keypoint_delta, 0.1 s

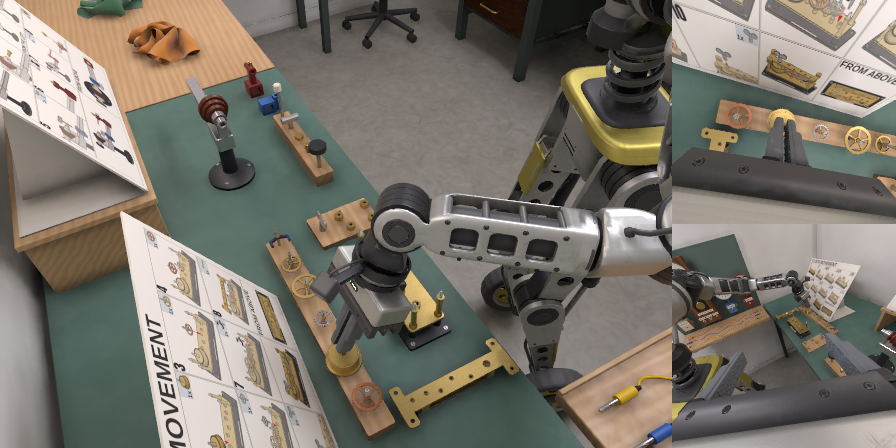R 61 341 943, 9 35 -93, -99 -1 -10, 110. L -27 613 361, -36 92 -17, -44 0 90, 4. Base. Camera 1536, -4 73 68, 100 6 0

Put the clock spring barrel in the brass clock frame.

L500492500502500496498500504 B500500500
